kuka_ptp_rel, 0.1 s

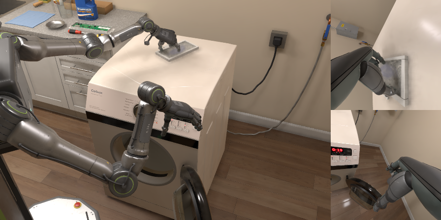R joints 42 26 114 25 -116 21, 673 -295 1098, 0 0 -100, 100 0 0, 114, tips 18 -13 147, 25 124 148, 5 125 149, -15 125 145, -33 123 122. L joints 61 29 39 -152 56 131, 945 462 1021, 27 42 -87, -84 53 0, 60, tips 18 -2 148, 18 -109 149, 7 -52 89, -12 -48 79, -26 -46 71. Torso joints 790. Camera 283 -1181 1967, 27 73 -62, 93 -37 -3

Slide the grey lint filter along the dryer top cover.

L: PTP_REL {A1 -0.78, A2 0.23, A3 1.57, A4 0.56, A5 0.82, A6 -0.19}
L: GRIP(60.3)
